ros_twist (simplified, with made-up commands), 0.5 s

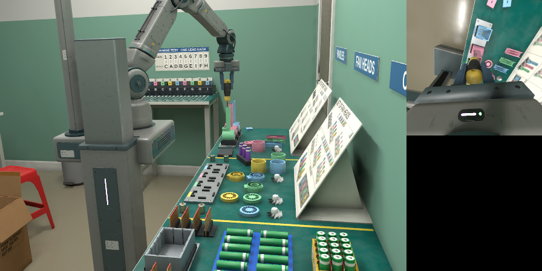R 511 -292 1055, 0 0 -100, 35 -94 0, 31. Base. Camera -1285 -549 1285, 95 20 -24, 20 -98 -4

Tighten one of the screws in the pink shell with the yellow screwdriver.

twist: {linear: {x: -0.003, y: -0.007, z: 0.000}, angular: {x: 0.00, y: 0.00, z: -2.13}}
gripper: {position: 0.000}
cmd_vel: {linear: {x: 0.000, y: 0.000}, angular: {z: 0.000}}
